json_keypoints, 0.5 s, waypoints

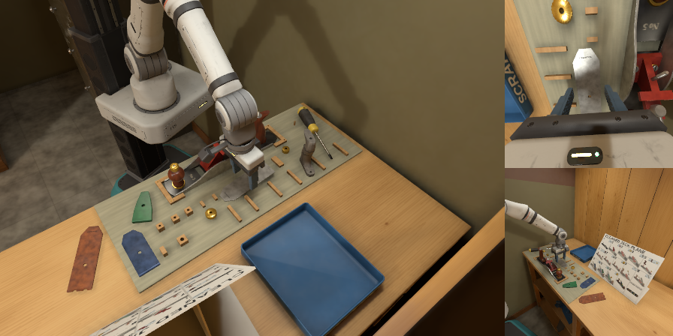R 570 -162 861, 2 8 -100, -96 27 0, 59. Camera 893 -594 1510, -38 54 -75, 81 58 1
{"arm": {"points": [567.0, -171.8, 980.6, 607.5, -172.5, 861.0, 531.7, -151.4, 861.1]}}

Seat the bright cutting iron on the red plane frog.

{"arm": {"points": [569.5, -172.6, 962.5, 608.5, -170.7, 842.4, 532.7, -149.6, 843.9]}}
